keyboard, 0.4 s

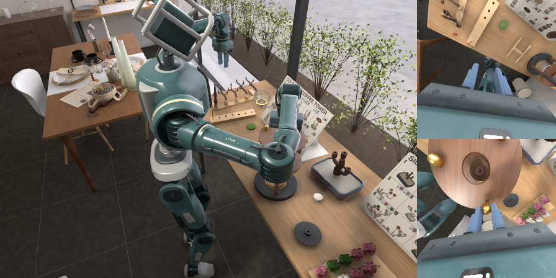R 234 703 775, 0 100 0, 96 0 -27, 20. L 32 623 1282, 0 100 1, 57 1 -82, 36. Base. Camera 1053, -4 66 75, 100 7 0

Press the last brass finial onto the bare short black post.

R> d2 f9 w1 x8
